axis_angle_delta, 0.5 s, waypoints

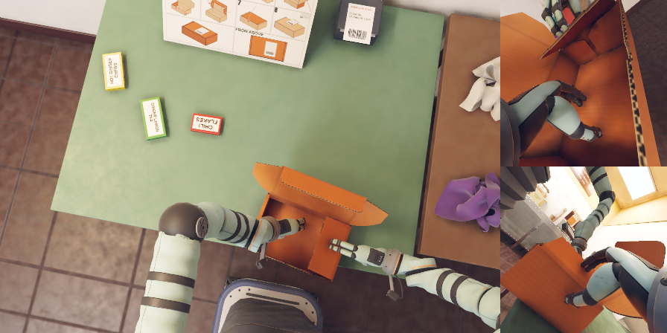R 376 -119 864, 13 63 -76, 14 75 65, 56, tips 13 5 104, 18 73 105, 4 74 105. L 403 25 794, 0 0 -100, -48 88 0, 53, tips 12 -6 104, 18 -73 105, 3 -70 104. Base. Camera 313 107 2160, 18 4 -98, 19 -98 0

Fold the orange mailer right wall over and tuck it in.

right position: 1.6 0.6 -3.1; rotation: -0.98 0.19 -0.02 21.6; gripper: 4.6; thumb: 0.0 0.9 0.0; index: 0.0 -0.5 0.0; middle: -0.1 -0.1 0.0
left position: -0.1 0.2 -0.9; rotation: 0.16 0.96 -0.24 0.2; gripper: 5.1; thumb: 0.1 -0.2 0.1; index: 0.0 0.2 0.0; middle: 0.0 -0.1 0.1
base: 0.0 0.0 0.0
